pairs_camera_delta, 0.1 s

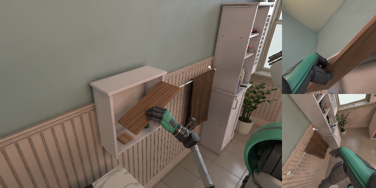R 722 -190 957, -76 39 53, 59 5 81, 96, tips 15 -12 123, 21 106 124, 4 106 125, -13 107 122, -28 104 102. L 49 88 833, -82 -18 54, 24 75 61, 6, tips 15 -36 124, 21 -58 125, 4 -57 126, -12 -58 121, -27 -56 109. Camera 704, -2 -89 -45

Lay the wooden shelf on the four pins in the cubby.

R: position x=+0 y=+0 z=+0 rotation rx=+0.0 ry=-0.1 rz=+0.0 | L: position x=-22 y=-12 z=+20 rotation rx=+0.3 ry=+0.0 rz=+0.0 grip=-6 thumb thumb_x=+4 thumb_y=-30 thumb_z=-14 index index_x=-1 index_y=+13 index_z=-5 middle middle_x=+0 middle_y=+9 middle_z=-4 ring ring_x=+0 ring_y=+2 ring_z=-1 little little_x=+0 little_y=+2 little_z=+0
